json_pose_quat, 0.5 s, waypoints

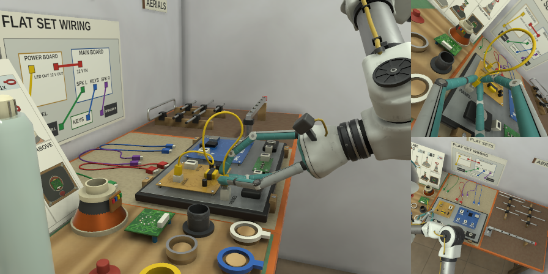R 684 149 808, 90 -6 -42, 5 -97 24, 6, tips 0 -11 202, 7 4 200, -7 6 200. Base. Camera 539 671 1042, 32 -90 -29, -94 -34 1
{"arm": {"position": [0.684, 0.149, 0.808], "rotation": [0.089, 0.839, 0.085, 0.530], "gripper": 0.006, "thumb": [0.000, -0.011, 0.202], "index": [0.007, 0.004, 0.200], "middle": [-0.007, 0.006, 0.200]}, "base": [0.000, 0.000, 0.000]}

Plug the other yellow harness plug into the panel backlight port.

{"arm": {"position": [0.682, 0.149, 0.803], "rotation": [0.090, 0.839, 0.086, 0.530], "gripper": 0.007, "thumb": [0.000, 0.010, 0.194], "index": [0.001, -0.006, 0.196], "middle": [0.004, -0.012, 0.193]}}
